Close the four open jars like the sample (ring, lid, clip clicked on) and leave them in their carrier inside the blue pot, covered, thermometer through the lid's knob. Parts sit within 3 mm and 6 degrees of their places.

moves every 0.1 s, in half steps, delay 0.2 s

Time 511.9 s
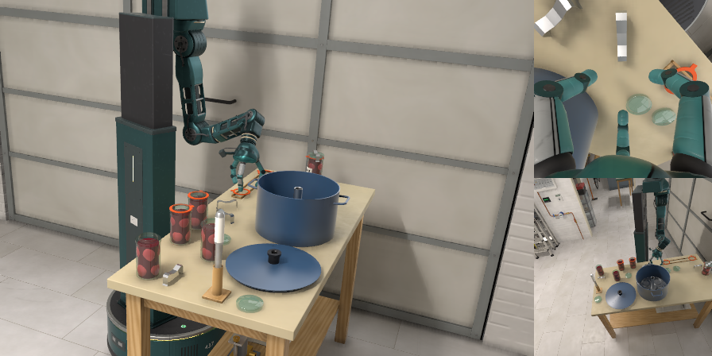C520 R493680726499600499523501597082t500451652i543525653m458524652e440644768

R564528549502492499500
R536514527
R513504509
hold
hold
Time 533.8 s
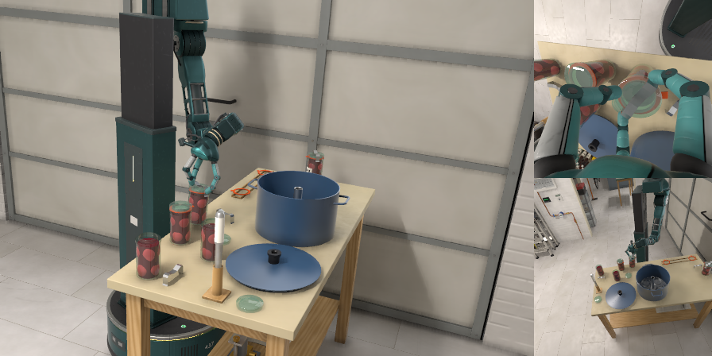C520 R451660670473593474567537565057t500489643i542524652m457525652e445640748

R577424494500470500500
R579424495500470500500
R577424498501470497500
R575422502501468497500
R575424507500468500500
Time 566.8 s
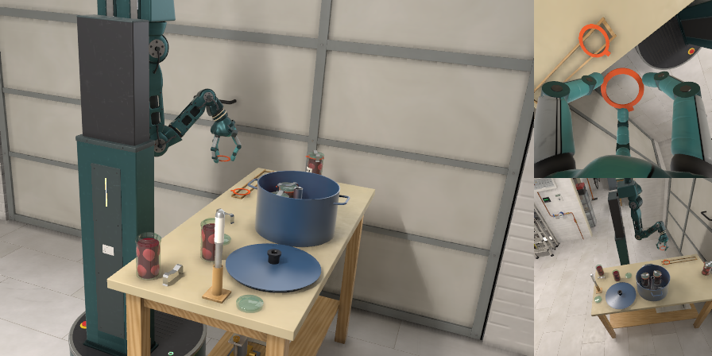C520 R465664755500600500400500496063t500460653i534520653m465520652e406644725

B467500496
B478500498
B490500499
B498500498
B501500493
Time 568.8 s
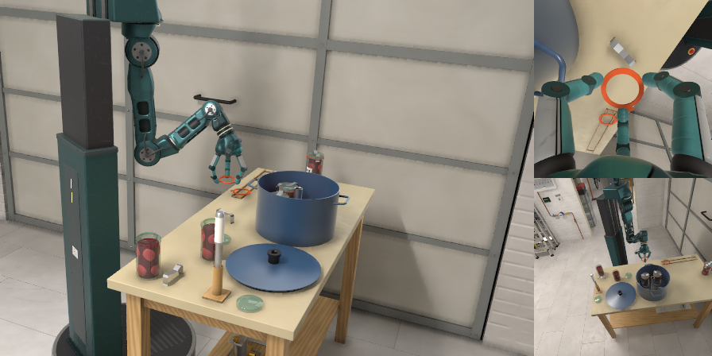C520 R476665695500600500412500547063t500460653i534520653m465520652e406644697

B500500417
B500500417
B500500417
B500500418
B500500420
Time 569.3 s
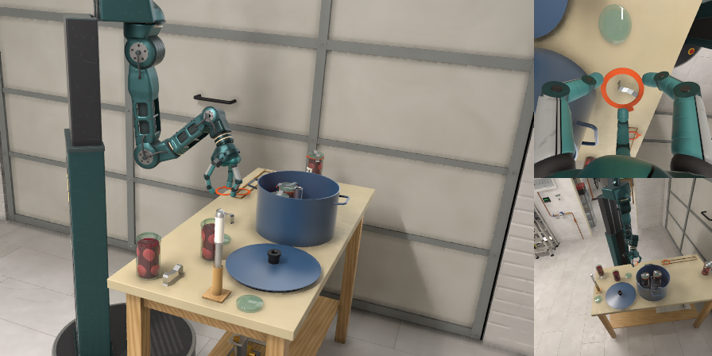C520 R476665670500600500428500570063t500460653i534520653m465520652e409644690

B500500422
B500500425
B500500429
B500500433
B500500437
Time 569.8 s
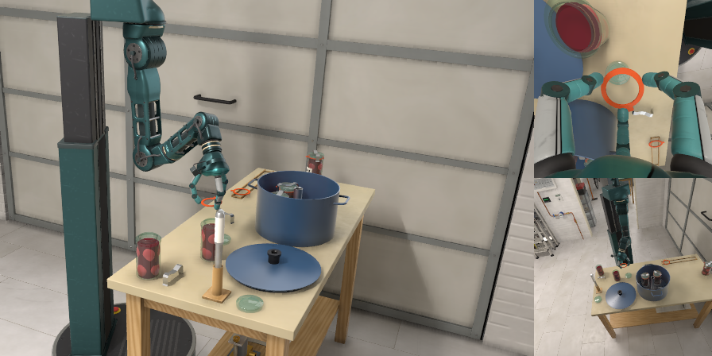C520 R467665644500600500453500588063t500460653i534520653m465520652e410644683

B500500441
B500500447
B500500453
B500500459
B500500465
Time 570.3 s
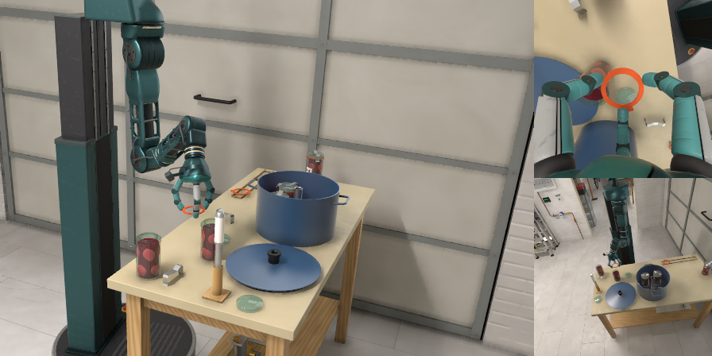C520 R456665626500600500475500597063t500460653i534520653m465520652e410644678

B500500472
R501500502 B500500479
B500500486
B500500493
hold
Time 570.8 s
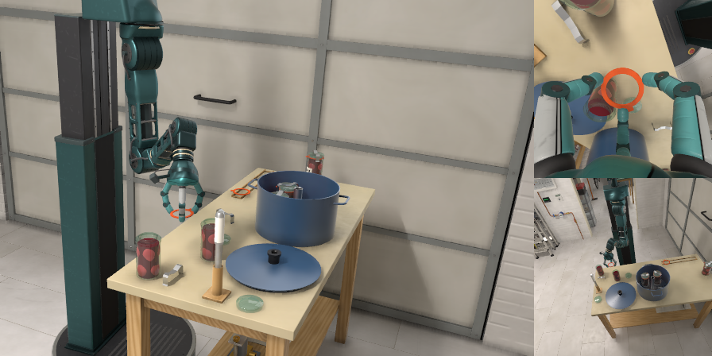C520 R448665618500600500487500599063t500460653i534520653m465520652e409644675

hold
R504498500
R525494503500502500500
R548490505500504500500
R575488507500508500500
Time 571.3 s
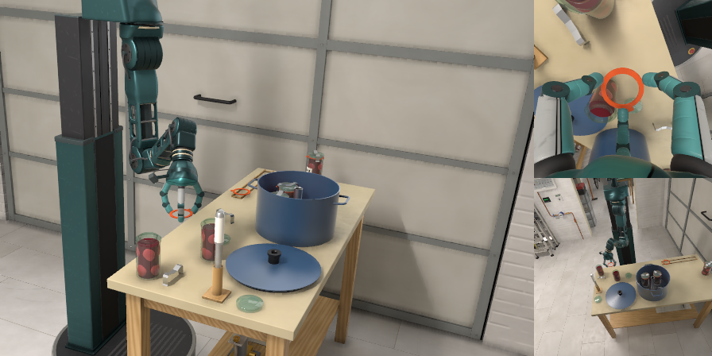C520 R448664618500600500488500599063t500460653i534520653m465520652e409644675

R591490509500510500500
R584496509500506500500
R563502505500504500500
R533502503
hold
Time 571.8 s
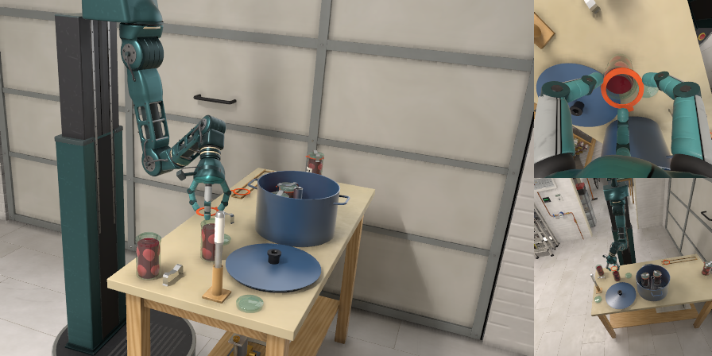C520 R467662619500600500494500600063t500460653i534520653m465520652e421642667

R498498501501502497500
hold
R499500498500500500500
R499504498
R500520500
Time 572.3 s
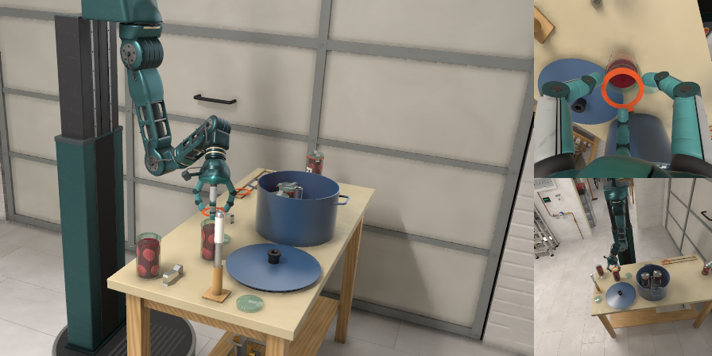C520 R471662620500600500496500600063t500460653i534520653m465520652e424642667

R500536500
R500536500
R498528501
R500516500
hold
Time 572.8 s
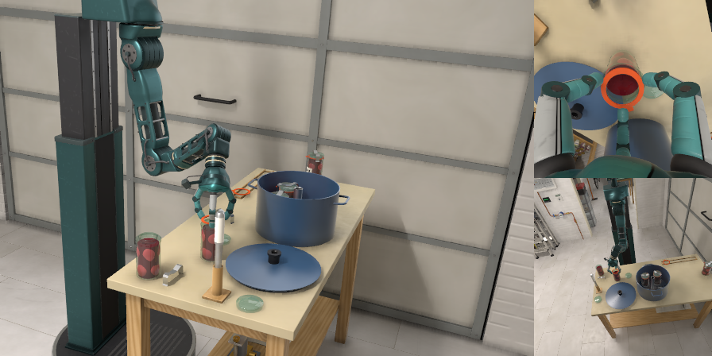C520 R471669620500600500496500600063t500460653i534520653m465520652e421642668

hold
R500502500
R500504500i499500500m501500500
R500504500501498502500t500499500i501500500m499500500
R500506500t500498500i501501500m499501500
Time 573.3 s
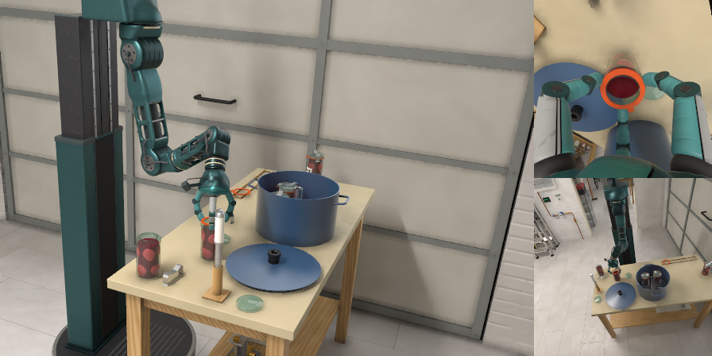C520 R471670620500600500496500600063t500460653i534520653m466520652e421643669

R502506499500500500500t500497500i502501500m498501500
R500502500t500496500i503501500m497501500
R502482506t500494500i505503500m496502500
R502464515499498498500t500495500i505503500
R504466533497494495500t500498500i503502500
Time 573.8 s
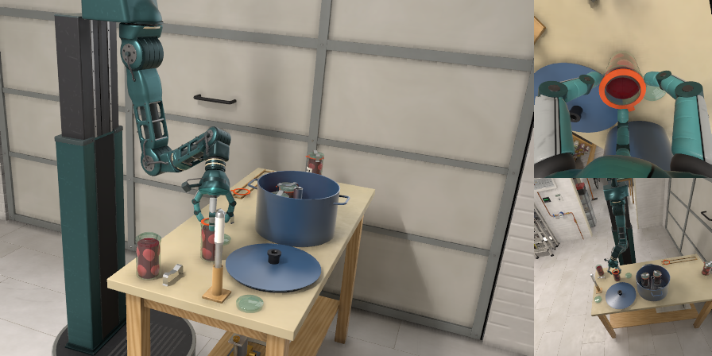C520 R471671620500600500496500600068t500457652i537521653m464521652e420643669

R505478556496490493500i501500500m498501500
R508490587494486490500
R512500613494482487500
R513508625496480486500
R514510626499478487500
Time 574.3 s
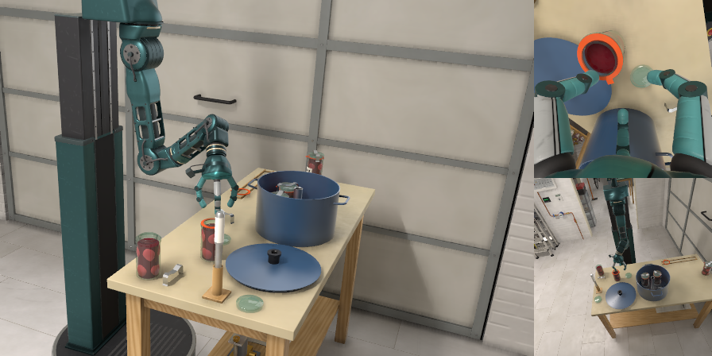C520 R473664632505600496488505599076t500453652i541523653m460523652e417644673

R516512627502478489500
R516514627506480494500
R515518625508480497500
R518522626507478500500
R518524626507478500500
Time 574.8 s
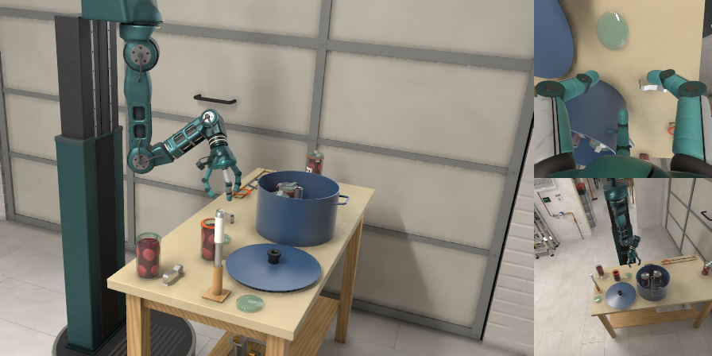C520 R477667671517599497468508594076t500454652i540523653m460523652e405644678

R518526626507478500500
R517530624508478502500
R517532624507480503500
R517532624503480505500
R518534626502478506500
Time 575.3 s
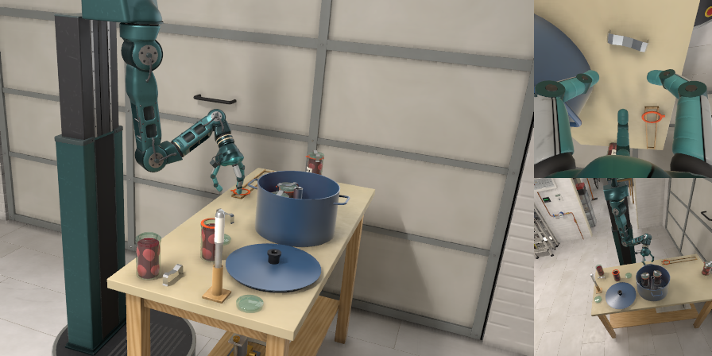C520 R481674705516599505449504586076t500454652i540523653m460523652e412644682

R518534626499480510500
R518534626496480512500
R518532621494480513500
R516528611493482511500
R513522589494486509500
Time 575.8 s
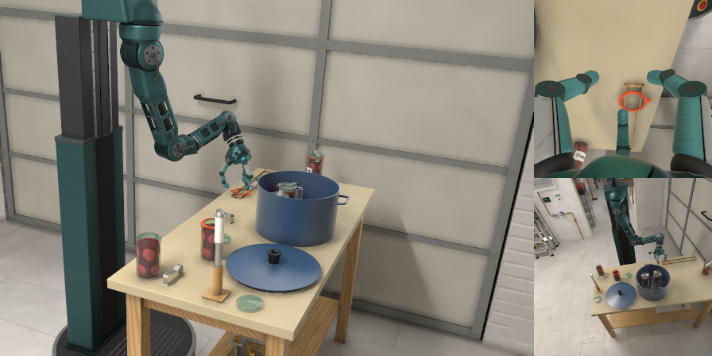C520 R485684739507600504434501575076t500454652i540523653m460523652e426639699

R509516563495490508500
R506506532
R501500509
hold
hold
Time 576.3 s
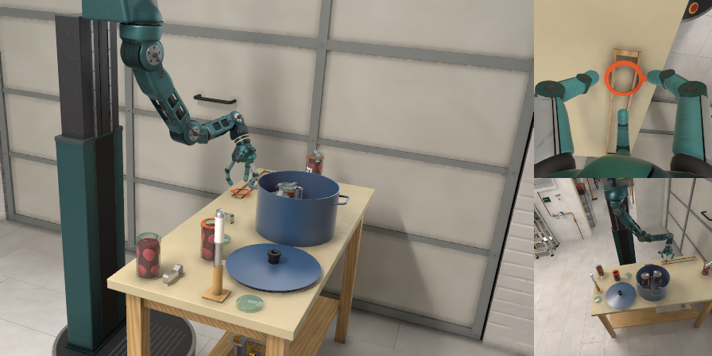C520 R488688757499600499427500568076t500454652i540523653m460523652e435629716

R500522500502498499500
R499542498
R499544498
R500534500
R500518500
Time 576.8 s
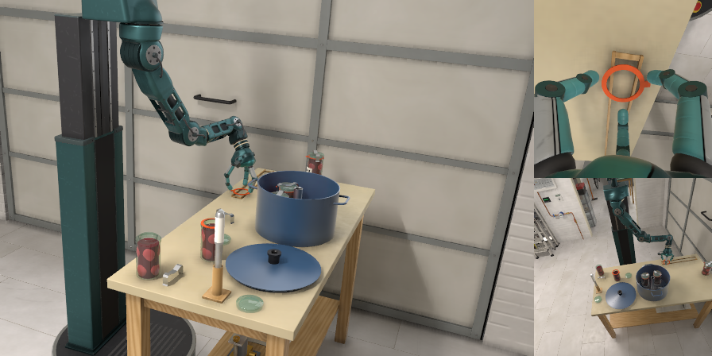C520 R487693756500600500426500568076t500454652i540523653m460523652e435630716

hold
hold
Rt500503500i498499500m502499500
R500502500500498500500t500508500i493496500m507496500
Rt500512500i490494500m510494500
Rt500504500i496498500m503498500
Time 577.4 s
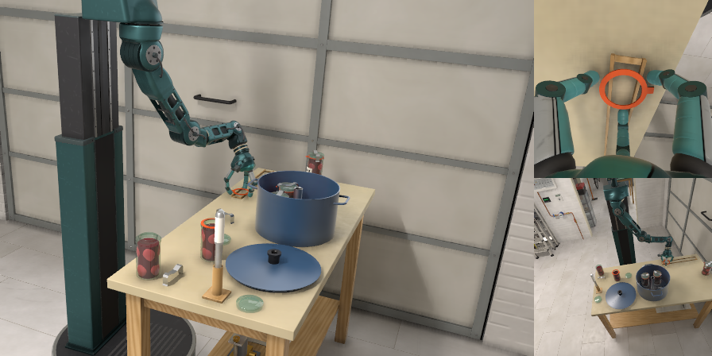C520 R487698757500600500426500567074t500455652i540523653m461523652e435630716

Rt500499500i500500499m500500499
Rm499500499
R500498500
R499492498500502500500t500502499i498499500m502499500
R498472489500504500500
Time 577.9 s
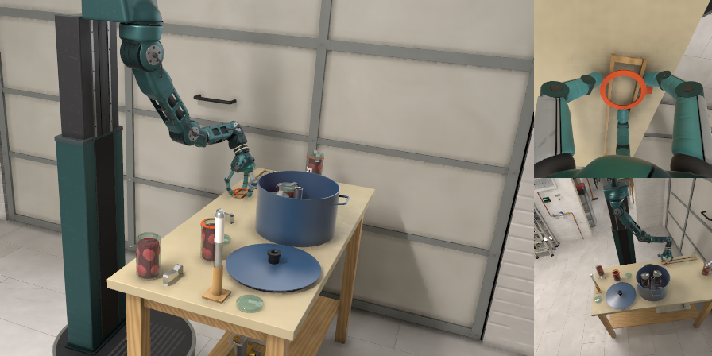C520 R487698757500600500426500567067t500459653i536521652m464521652e435630716

R496454474500504500500t500502500
R491456437500508500500
R486466400500514500500
R482474379500518500500
R481478372498520501500
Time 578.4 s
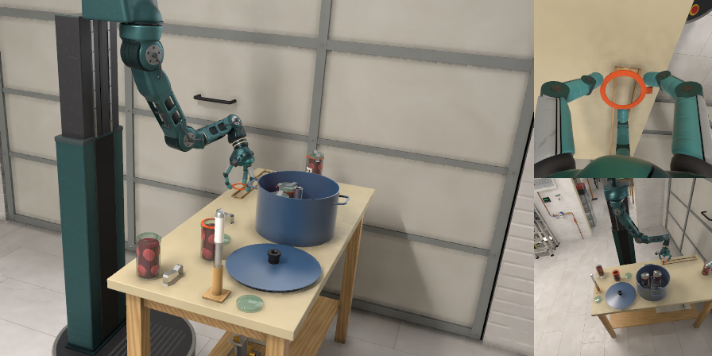C520 R486689747500600501430500571065t500460653i536521652m464521652e432634710

R478480372498520501500
R477480375498520501500
R476480373498520501500
R474480372498520501500
R471480372498520501500
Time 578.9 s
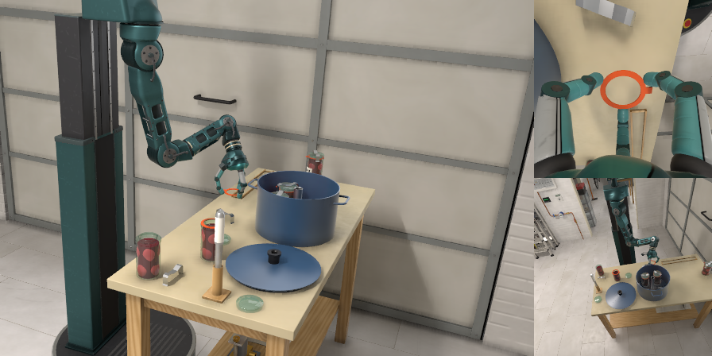C520 R481683716500600501442499582065t500460653i536521652m465520652e421642690

R469480373497520499500
R466480375497520499500
R462480377498520501500
R461478378498518501500
R458478377496518500500
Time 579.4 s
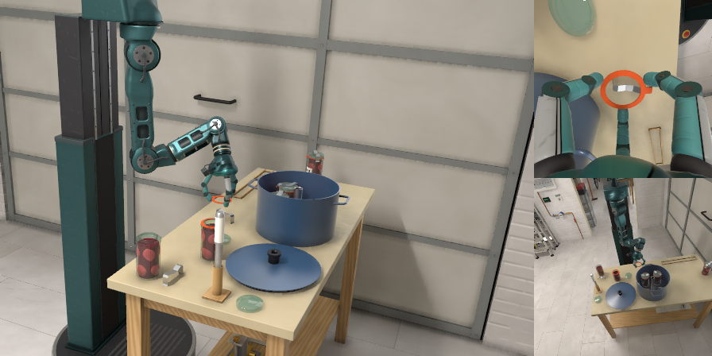C520 R473677681501600502459499591065t500460653i536521652m465520652e407644678

R453480378496520500500
R450480380497520499500
R450478380497520499500
R447478382497520502500
R445480383497520502500
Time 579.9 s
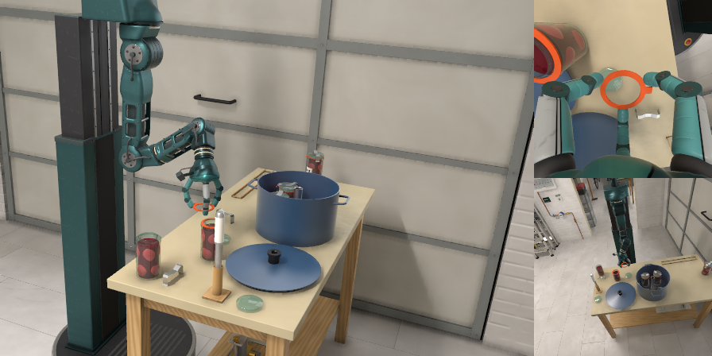C520 R461671648501600502476499597065t500460653i536521652m465520652e400644680

R442480383497520502500
R440478382498520501500
R438480383498520501500
R436484384497518502500
R438488388497518502500
